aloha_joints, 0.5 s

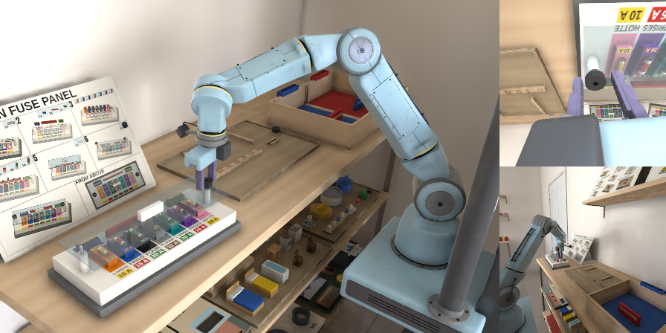R joints -21 34 30 84 -41 79 -156, 481 358 110, 1 0 -100, -15 99 0, 38. Torso joints 424. Base. Camera -170 1140 677, 50 -73 -47, -80 -59 5
[-0.374, 0.588, 0.531, 1.468, -0.708, 1.375, -2.728, 0.53, 0.424, 0.000, 0.000, 0.000]

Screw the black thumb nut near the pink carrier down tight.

[-0.363, 0.604, 0.562, 1.452, -0.736, 1.389, -2.879, 0.01, 0.424, 0.000, 0.000, 0.000]
